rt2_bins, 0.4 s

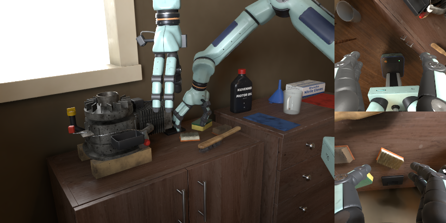R 662 -437 70, 24 -16 -96, 77 63 8, 103, tips 0 -63 177, 15 62 178, -15 62 178. L 640 13 321, 0 0 -100, 0 -100 0, 152, tips 0 92 177, 15 -91 178, -15 -91 178. Camera 472 748 513, 23 -93 -30, -97 -22 -5

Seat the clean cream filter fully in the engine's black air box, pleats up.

0 132 130 127 138 139 73 82 128 128 128 128 128 128 128 128 128 128 128 128 128 128 128 0 128 128 128 128 128 128 128 128 128
